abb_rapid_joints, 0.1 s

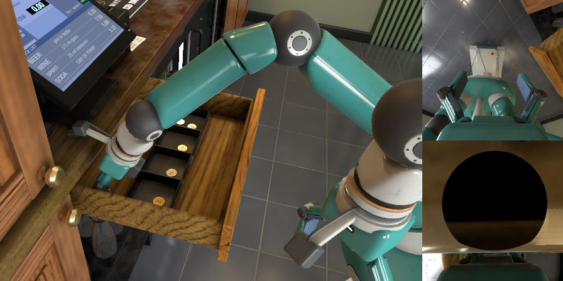R joints 27 40 81 -50 31 52, 588 -529 21, 33 -32 -89, -70 -71 0, 22. L joints -43 38 74 -14 83 47, 433 -73 244, 0 0 -100, 0 -100 0, 96. Torso joints 485. Camera 715 33 650, -44 -61 -66, -85 52 9
T_ROB_R: MoveAbsJ [26.9,39.7,81.0,-50.2,30.7,51.5], vmax, fine, tool0;
T_ROB_R: g_MoveTo 22.5;
T_ROB_L: MoveAbsJ [-43.3,37.6,73.5,-14.5,83.1,46.8], vmax, fine, tool0;
T_ROB_L: g_MoveTo 96.0;
Set_torso [485.1];

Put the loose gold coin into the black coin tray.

T_ROB_R: MoveAbsJ [25.4,33.5,88.1,-52.0,31.1,54.5], vmax, fine, tool0;
T_ROB_R: g_MoveTo 14.1;
T_ROB_L: MoveAbsJ [-43.3,37.6,73.6,-14.5,83.1,46.8], vmax, fine, tool0;
